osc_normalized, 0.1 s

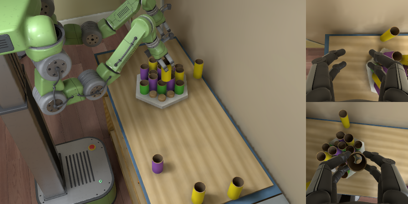R 551 -89 238, 42 4 -91, 14 -99 2, 27, tips 19 -21 146, 18 22 146, -18 23 146, -18 -24 146. L 649 181 207, 46 0 -89, -2 -100 -1, 56, tips 19 36 146, 18 -36 146, -18 -36 147, -18 37 147. Base. Camera 146 -1099 1165, 22 64 -74, 95 -32 0

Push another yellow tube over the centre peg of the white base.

[0.013, 0.137, -0.002, -0.003, 0.003, 0.031, 0.81, 0.000, 0.000, 0.000, 0.000, 0.000, 0.000, 0.000, 0.000, 0.000, 0.000, 0.000, 0.000, 0.032, 0.030, -0.033, 0.000, 0.000, 0.000, 0.10, 0.000, 0.000, 0.000, 0.000, 0.000, 0.000, 0.000, 0.000, 0.000, 0.000, 0.000, 0.000, 0.000, 0.000, 0.000]
